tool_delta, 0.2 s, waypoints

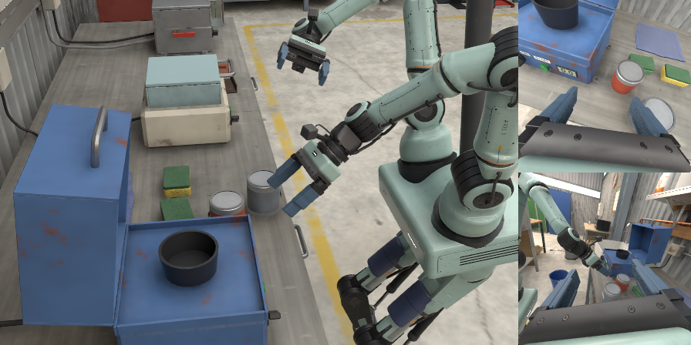R 99 488 1210, -12 7 -99, -93 -36 9, 94. L 46 650 933, -73 65 -21, -28 0 96, 94. Camera 767, 0 54 84, 100 0 0

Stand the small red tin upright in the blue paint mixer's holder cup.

R500500500 L517523528505488497500
